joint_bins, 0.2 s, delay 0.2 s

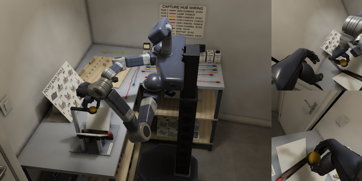R joints -26 90 -69 64 46 -86 54, 450 266 267, 7 2 -100, 86 50 7, 38, tips 15 20 124, 24 73 125, 6 73 124, -10 43 56, -22 42 51. L joints 81 89 -29 82 110 -100 -21, 403 401 459, 28 -19 -94, -77 54 -34, 39, tips 15 -20 125, 24 -73 126, 7 -73 125, -10 -41 66, -21 -39 60. Torso joints 556. Base. Camera -67 1369 1260, 17 -78 -60, -98 -18 -5

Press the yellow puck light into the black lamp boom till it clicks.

128 128 128 128 128 128 128 60 128 128 128 128 128 128 128 128 128 128 128 128 128 128 128 128 128 128 128 128 128 128 102 128 128 128 128 128 128 128 128 128 128 128 128 128 128 128 128 128 128 128
